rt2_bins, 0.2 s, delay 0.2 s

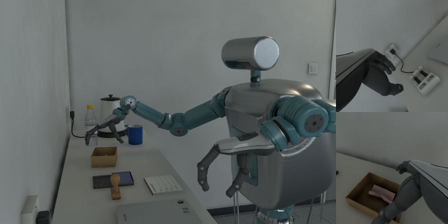R 660 -322 80, 7 47 -88, 99 -15 0, 96, tips 15 -27 114, 21 122 113, 4 124 114. L 467 512 192, 33 -6 -94, -93 16 -34, 40, tips 15 -19 125, 21 -74 125, 4 -74 125. Camera 719 1109 454, -23 -96 -16, -97 24 0

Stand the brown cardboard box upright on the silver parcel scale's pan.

0 129 137 113 128 128 128 0 128 132 131 128 126 129 128 127 129 128 128 128 128 128 128 149 128 128 128 128 128 128 128 128 128
